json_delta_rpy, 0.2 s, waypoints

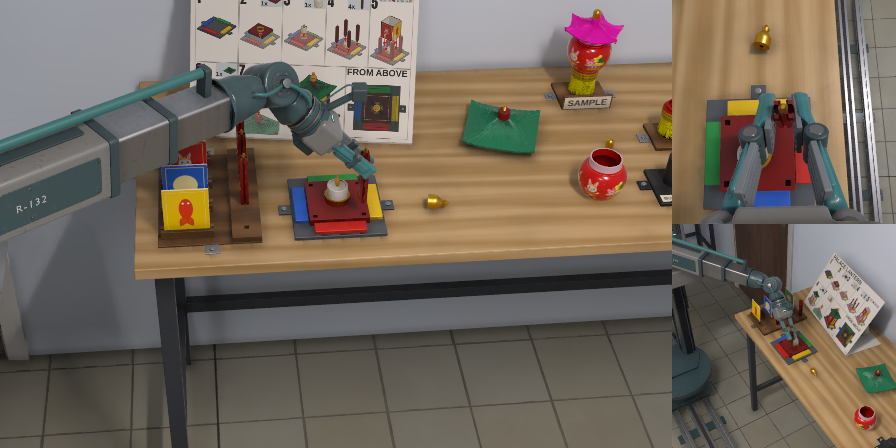R 708 378 131, 69 0 -73, 0 -100 0, 13. Base. Camera 458 -1062 1284, 11 74 -66, 99 -11 3

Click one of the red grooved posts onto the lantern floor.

{"arm": {"position": {"x": 5.1, "y": -0.3, "z": -14.0}, "rotation": {"roll": 0.0, "pitch": -0.4, "yaw": -0.5}, "grip": 0.00}, "base": {"forward": -0.6, "left": 0.0, "turn_left": 0.0}}
